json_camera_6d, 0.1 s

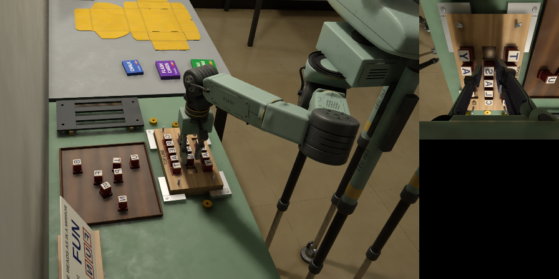R -53 40 1221, -14 76 64, -96 7 -29, 28. Base. Camera 879, 14 -76 -63
{"arm": {"position": [-0.053, 0.040, 1.221], "rotation": [0.261, 0.647, -0.717, -0.956, 0.069, -0.286], "gripper": 0.028}, "base": [0.000, 0.000, 0.000]}

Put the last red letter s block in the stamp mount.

{"arm": {"position": [-0.053, 0.027, 1.208], "rotation": [0.254, 0.644, -0.722, -0.957, 0.060, -0.283], "gripper": 0.028}, "base": [0.000, 0.000, 0.000]}
